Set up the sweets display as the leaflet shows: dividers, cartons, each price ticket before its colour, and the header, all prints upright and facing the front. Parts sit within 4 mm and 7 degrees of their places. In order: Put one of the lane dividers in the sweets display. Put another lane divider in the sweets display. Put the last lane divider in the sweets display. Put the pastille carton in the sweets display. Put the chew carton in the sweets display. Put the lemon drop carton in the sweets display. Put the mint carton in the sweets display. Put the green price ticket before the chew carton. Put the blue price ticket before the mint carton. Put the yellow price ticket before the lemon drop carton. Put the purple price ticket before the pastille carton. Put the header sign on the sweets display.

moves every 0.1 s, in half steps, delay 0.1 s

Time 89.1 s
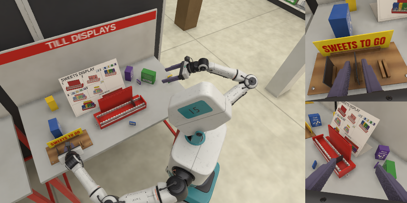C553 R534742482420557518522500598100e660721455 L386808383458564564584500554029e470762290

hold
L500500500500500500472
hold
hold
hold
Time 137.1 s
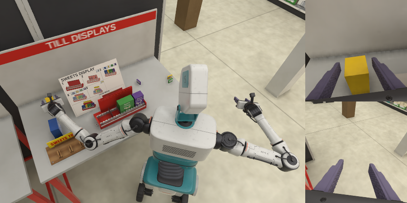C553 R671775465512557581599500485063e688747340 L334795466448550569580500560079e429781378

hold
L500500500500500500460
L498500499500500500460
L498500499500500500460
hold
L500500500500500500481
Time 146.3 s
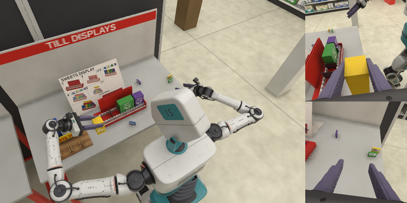C553 R566774488451557566580500560063e666746412 L443753400573550546554499416050e420737298

L522502597
L521502598e503484582
L521502598
L521500598
L521500598
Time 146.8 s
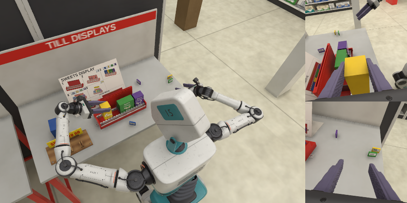C553 R566774488451557566580500560063e666746412 L449754430573550546554499416050e421734327

L520504596
L519512587
L514518574502496501500
L507524543
L500524513
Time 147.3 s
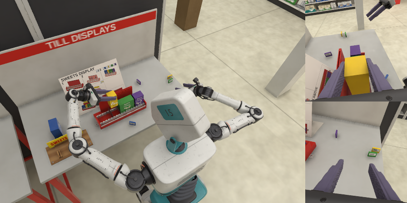C553 R566774488451557566580500560063e666746412 L454758451572550547555500416050e428735348

L498514499
hold
hold
hold
L497512500502502497500
L494526501505502494500
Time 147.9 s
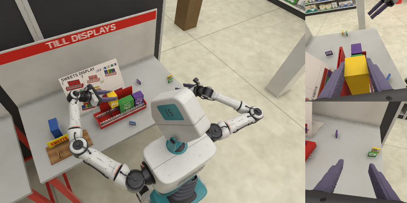C553 R566774488451557566580500560063e666746412 L454760451572550548555500417050e428737347

L491538498508500486500
L489542494510498483500
L490546493510500487500
L496542495506500492500
L497528498
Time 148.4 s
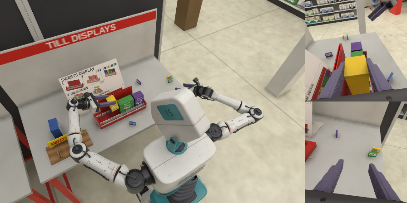C553 R566774488451557566580500560063e666746412 L452772450578537551555500416050e426748345

L497512498
L494504495
L492506494498500503500
L500510500494500508500
L510514507490500513500
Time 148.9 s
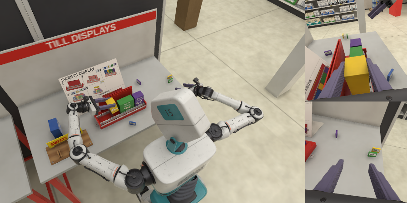C553 R566774488451557566580500560063e666746412 L451775449577537551555500417050e426749344

L516524512490500517500e505476514
L517534510492500514500
L511538506495500506500
L503540502
L500532500500500500500
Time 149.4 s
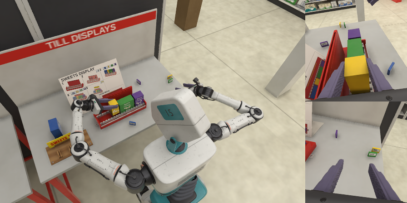C553 R566774488451557566580500560063e666746412 L454784451573550548555500417050e427747347

L500520500
L500510500
L500506500
hold
hold
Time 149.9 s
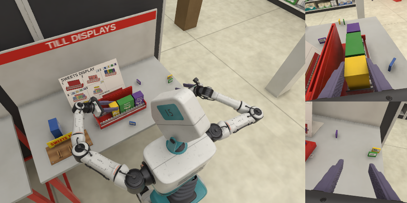C553 R566774488451557566580500560063e666746412 L454788451572550548555500417050e427749347

L500500500500500500512
hold
hold
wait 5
L495492496
L490482493
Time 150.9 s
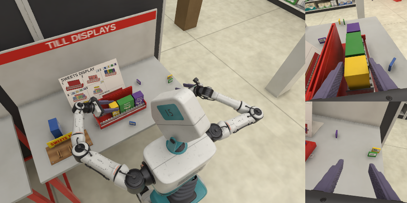C553 R566774488451557566580500560063e666746412 L454788451572550548555500417062e427749347

L480462487
L470450477
L461458463500490500500
L454476448500478500517
L449490441500470500500
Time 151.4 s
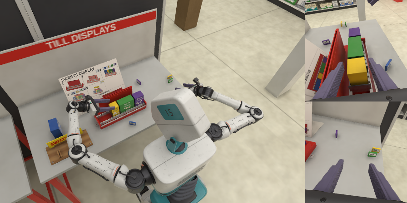C553 R566774488451557566580500560063e666746412 L446778444569550552560500420062e422744334

L449496441500466500500e478488383
L448500446500464500500e486488392
L443500449500464500500
L435500453498466499500
L431500455498466499500
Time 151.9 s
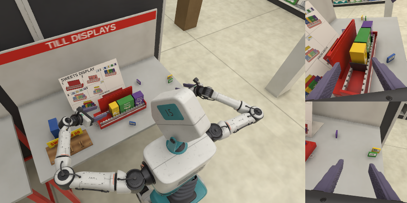C553 R566774488451557566580500560063e666746412 L430777429548550572583500445079e419742306

L429500458500464500500
L426500462500464500500
L425500463500466500500
L424502465500466500500
L423502466500464500500
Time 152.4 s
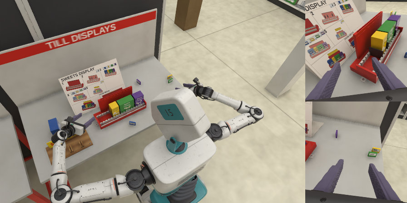C553 R566774488451557566580500560063e666746412 L410777418521550584597500476079e422742289

L421500468500464500500
L420502470500464500500
L416504472500464500500
L417506474499464502500
L416508479499464502500
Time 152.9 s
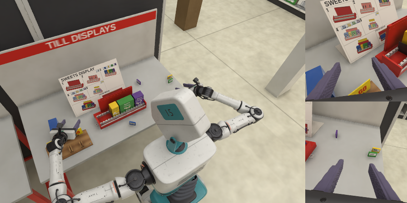C553 R566774488451557566580500560063e666746412 L387778409491550586599500511079e424743282

L416508489500462500500
Re502500501 L415510496500464500500e492490521
L417516500500468500500e490490530
L424520505500474500500e488494536
L451526508500484500500e489496534
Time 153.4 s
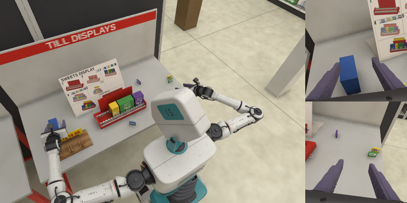C553 R566775488451557566580500560063e666746412 L364781407464550579591500542079e422741288

L477524510e493498522
L492512507
hold
L500502500
hold
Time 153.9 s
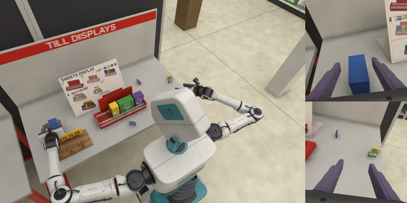C553 R566774488451557566580500560063e666746412 L359785409460550577589500546079e421741291

hold
hold
L497514508
L494528515
L490540520
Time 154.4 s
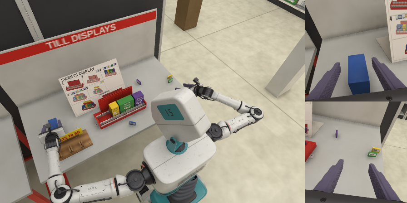C553 R566774488451557566580500560063e666746412 L358787410460550577589500546079e421741292

L490540523
L491530518
L494518511
L496508505
hold
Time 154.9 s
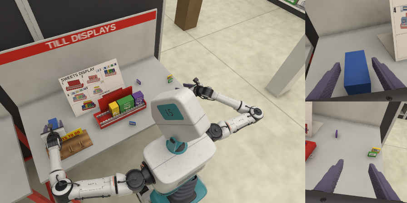C553 R566774488451557566580500560063e666746412 L356795415460550577589500546079e419743300

hold
L500500500500500500460
L500500500500500500460
L500500500500500500460
hold
L500500500500500500475
hold
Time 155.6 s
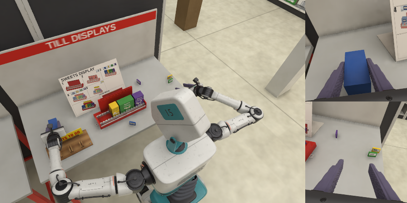C553 R566774488451557566580500560063e666746412 L356795415460550577589500546050e419743300

hold
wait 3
L500486500
L500472500500502500500
L508450503500506500500
L518436506500510500500
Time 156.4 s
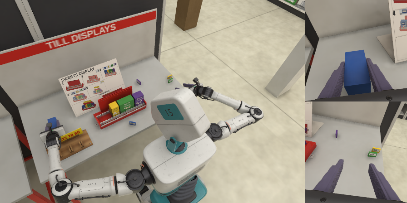C553 R566774488451557566580500560063e666746412 L357790415462550578590500544050e420742298

L530430513500522500500
L540432517500532500500
L544430518500538500500
L548430519502538501500
L553434520502538501500
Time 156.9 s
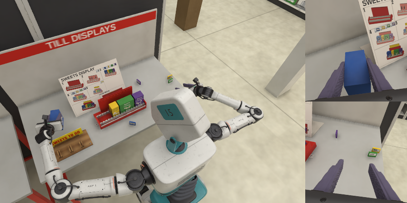C553 R566774488451557566580500560063e666746412 L368770419486550585599500516050e419741300

L557440521502538501500
L564446521502538501500
L569454522500538500500
L573464526500538500500e500484540
L578474526500536500500
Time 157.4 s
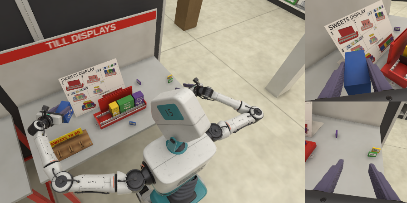C553 R566774488451557566580500560063e666746412 L386757425518550585598500479050e419738309

L579484525500536500500
L581490526500538500500
L581496526500538500500
L582498524500536500500
L582500524500536500500
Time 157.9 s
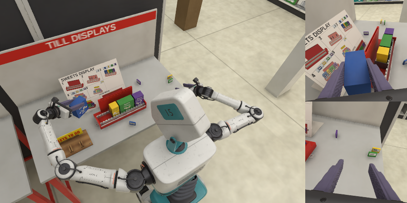C553 R566774488451557566580500560063e666746412 L409754432547550573584500446050e420737323

L580500523500538500500
L580500523500538500500
L580500523500536500500
L579506522500532500500
L570514520500526500500
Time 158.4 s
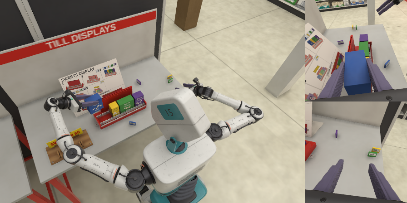C553 R566774488451557566580500560063e666746412 L432755438569550552560500420050e425736341

L543522513501516498500
L515526504
L500518500
hold
hold
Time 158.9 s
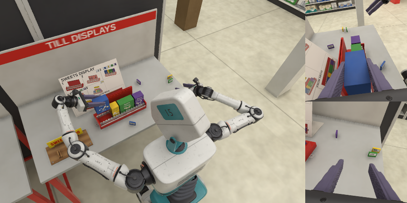C553 R566774488451557566580500560063e666746412 L437760440573549547555500416050e426739344

hold
hold
L498514499
L497528498e497506490
L497542498
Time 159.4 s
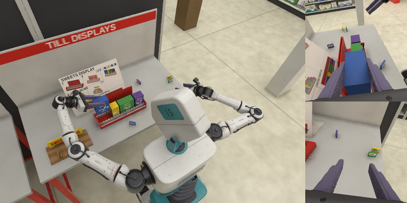C553 R566774488451557566580500560063e666746412 L437763440573550548555500416050e425740344

L497548498
L498552496
L498548499
L505536504
L510524507
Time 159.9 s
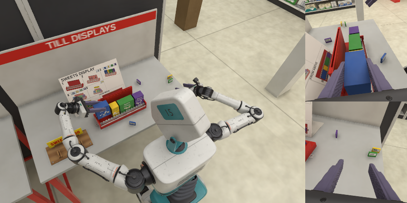C553 R566774488451557566580500560063e666746412 L437776440573549548555500416050e425746343

L509520504
L503526500
L497534498
L494538498
L497532498
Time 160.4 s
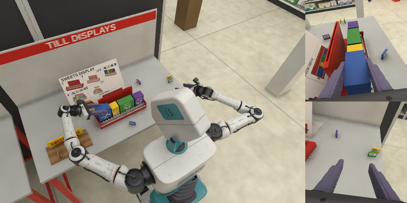C553 R566774488451557566580500560063e666746412 L437784440573550548555500416050e425750343

L498522499
L500512500
L500506500
hold
hold
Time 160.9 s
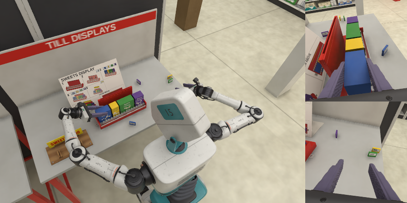C553 R566774488451557566580500560063e666746412 L437788440573550548555500416050e425751343

L500500500500500500512
hold
hold
hold
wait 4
R496512525498500499500 L497494498
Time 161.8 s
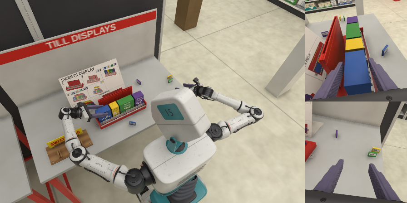C553 R566774488451557566580500560063e666746412 L437788440573550548555500416062e425751343

R492528554498498499500 L490484493
R490540576497498498500 L480466487
R491546588497498498500 L473450479500498500500
R489548594497496498500 L469446464500490500500
R488548596495498496500 L470454450498482499503
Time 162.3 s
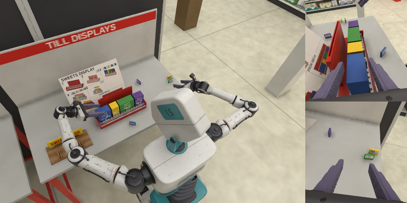C553 R563785509451561562578500562063e659743425 L431778435571550550558500418062e423747337

R486546595495498496500 L470472430500476500500
R487548593498498496500 L471488415500474500500e479490362
R488548589500498497500 L472496408501472498500
R488546582498498499500 L470500407501472498500
R489540557 L470500407498472499500
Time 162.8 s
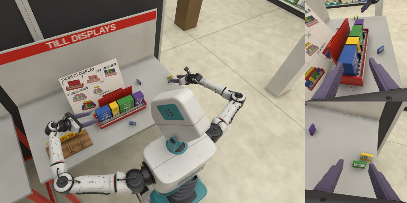C553 R559799534451564559577501564063e643744440 L423774412555550567577501436065e419745300

R490532533 L470500407498472499500
R496518515 L470500407500474500500
R499506504 L470500410500474500500
L478500430500480500500
R500500500 L485500454498486499500
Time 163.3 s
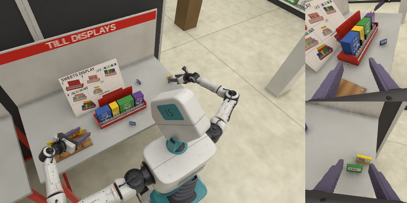C553 R558803538451564559577500564063e639746442 L415774389537550578590501457065e428744274

L491500478
L498500493
hold
hold
R497510500e496492505
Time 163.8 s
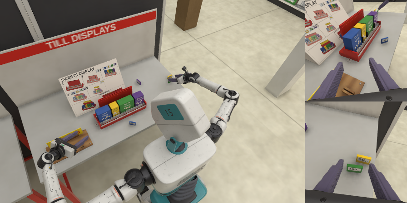C553 R558803538451564559577500564063e639746443 L414774385534550579592500461065e431743268

R495522504498498499500e488500506
R490530510e482510511
R490538513e478512513
R490528510
R495514506
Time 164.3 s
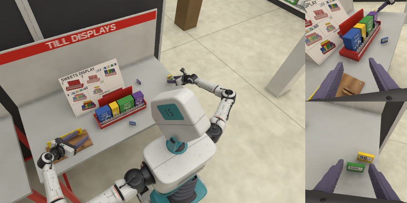C553 R556810540451565558576500564063e636747445 L414774385534550579592500460065e431743268

R499506502
hold
hold
R500498500500500500468
hold
hold
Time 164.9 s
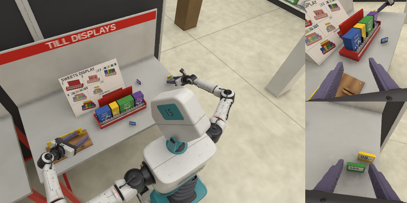C553 R555811541451565558576500564063e634747445 L414774385534550579592500460065e431743268

hold
hold
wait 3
R500490500
R500478497
R492464481
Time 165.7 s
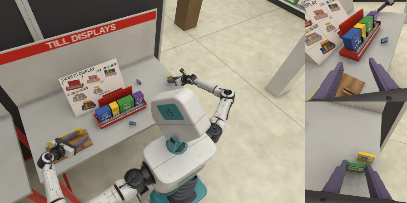C553 R555811541451565558576500564045e635747445 L414774385534550579592500460065e431743268

R485456461
R475456436500502500500
R470460417
R465464411500502500500
R462470411500502500500
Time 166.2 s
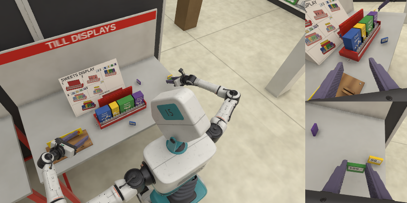C553 R550799527451564559577500563045e641744441 L414774385534550579592500460065e431743268

R456476412500502500500
R451478413497502500500e492492504
R445484413497502500500e479490514
R444490415500504500500e466492522
R440494417
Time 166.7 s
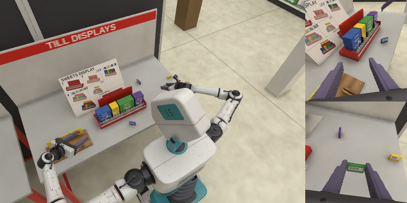C553 R536792500453564561579500561045e639742442 L414774385534550579592500460065e431743268

R436498419498502499500
R435500421498502499500
R435500421500502500500e422494534
R435502421499502502500e414492530
R432500424500504500500
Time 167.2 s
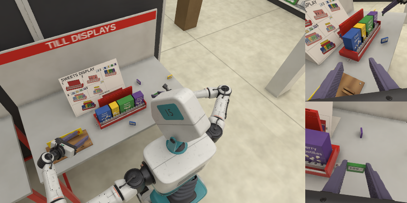C553 R518792478455564562581500559045e620741452 L414774385534550579592500460065e431743268

R431500425
R429500428498502499500
R423500432499502502500e386496504
R419502438499502502500
R414500448500502500500
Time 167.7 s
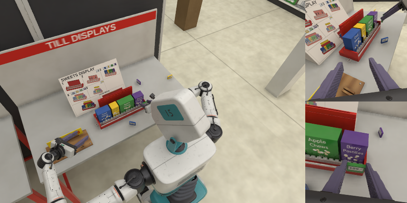C553 R498792458457565563582500557045e588740454 L414774385534550579592500460065e431744268

R413502456500502500500
R421512475
R434522491
R459524504e468510489
R482520514e490504493 L500500500
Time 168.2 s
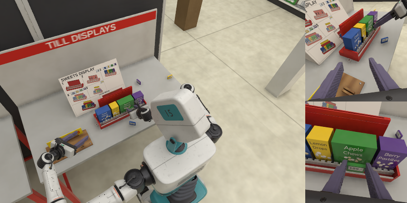C553 R477795450458565563584500555045e567743449 L414774385534550579592500460065e431743268

R494512511
R501504506500500500500
hold
R500500500
hold
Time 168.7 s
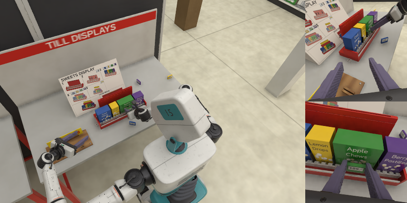C553 R476797452458565563583500555045e567744449 L414774385534550579592500460065e431743268

R500506500
R500510500
R497512500500502500500
R497512500
R500510500
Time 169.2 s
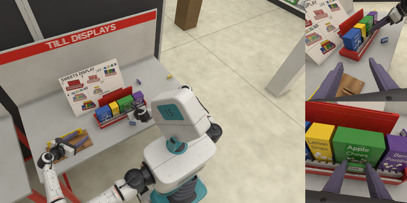C553 R475800452459565564584500554045e566745449 L414774385534550579592500460065e431743268

R499508502
R498506503
R498506503
R499508502
R500512503
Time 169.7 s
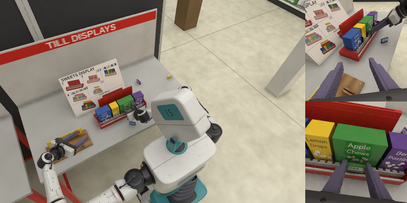C553 R475802452458565564584500555045e566746449 L414774385534550579592500460065e431743268

R500512503
R500512503
hold
hold
R499502502
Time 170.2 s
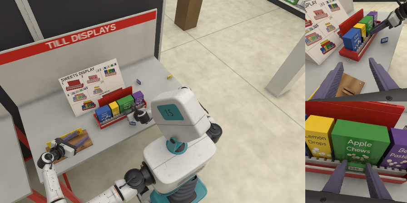C553 R475804452458565564584500555045e566748449 L414774385534550579592500460065e431743268

hold
R499502502500500500510
R499500502500500500506
hold
hold
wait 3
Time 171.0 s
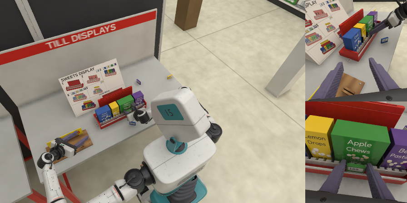C553 R475804453458565564584500554051e566748449 L414774385534550579592500460065e431743268

hold
R504492495 L516506509500498500500
R509482492 L536514522499496502500
R521462488 L559522535496494502500
R537448488500500500513 L576528545494492501500
R560456507 L583532550493490502500
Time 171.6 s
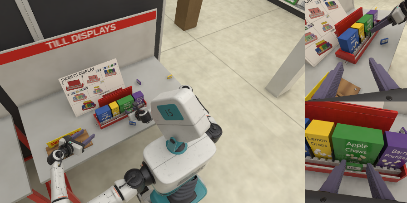C553 R478798450458565564584500555051e567745449 L424778391531552579593500464065e432743268

R581472529e583476526 L584532548493490502500
R590478540 L585530550496492502500
R591480542 L585530550494492501500
R591480542 L583532550493490502500
R591480542 L583530550493490502500
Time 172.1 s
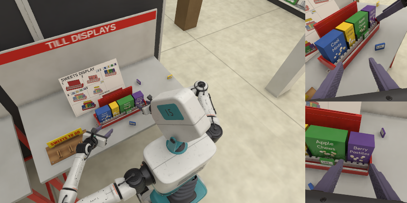C553 R504789460458565563584501555064e597740455 L450788406522558578596500473065e425745279

R591480542e614488488 L584530548494492501500e468514586
R590480540e617490478 L581532549494490501500
R590480540e615498467 L580530550494490501500
R591480542e617500455 L580530550494490501500
R591480542e612502444 L575530547494492501500
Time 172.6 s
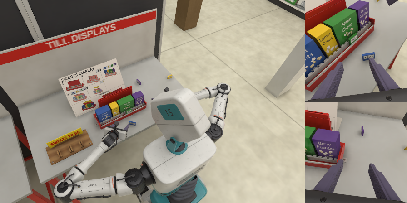C553 R530783471458565564584500555064e631738447 L473796420515563576598500481065e419752308

R591480542 L563530543497494500500
R591480542 L537530531499496502500
R591480539 L514526518
R591480539 L502514507
R588480539
